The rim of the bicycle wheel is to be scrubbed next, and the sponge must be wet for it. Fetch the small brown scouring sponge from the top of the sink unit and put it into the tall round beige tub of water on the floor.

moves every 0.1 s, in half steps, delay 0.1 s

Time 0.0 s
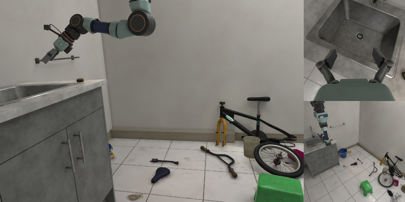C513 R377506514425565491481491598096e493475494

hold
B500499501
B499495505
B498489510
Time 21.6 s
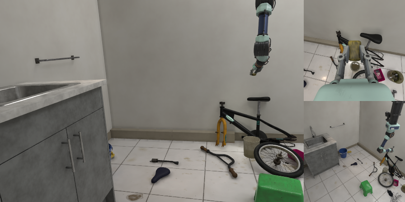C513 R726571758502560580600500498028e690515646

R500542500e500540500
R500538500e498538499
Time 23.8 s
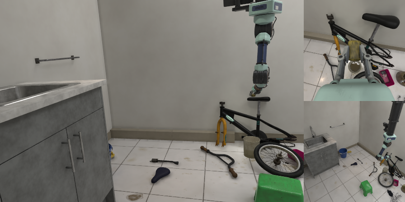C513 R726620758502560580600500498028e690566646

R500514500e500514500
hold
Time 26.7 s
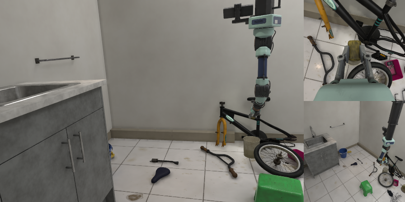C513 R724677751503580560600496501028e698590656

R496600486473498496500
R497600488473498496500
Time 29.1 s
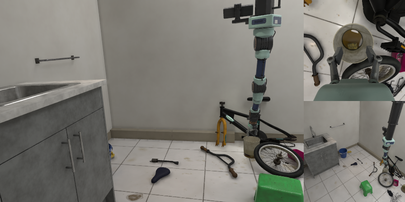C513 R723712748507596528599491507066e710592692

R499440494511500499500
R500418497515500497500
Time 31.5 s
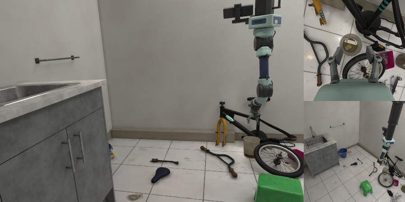C513 R722680745511587549599485504066e701589652

done
